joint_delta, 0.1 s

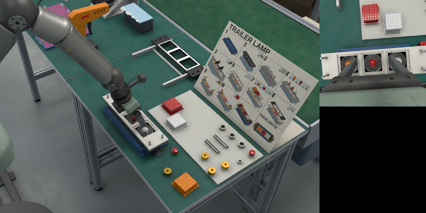R joints 29 35 9 114 12 13 -34, 549 -173 62, 34 0 -94, 1 -100 0, 98. Torso joints 515. Base. Camera 39 -1030 1089, 42 58 -70, 81 -58 1

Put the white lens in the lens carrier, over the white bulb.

R499495499500500504501510
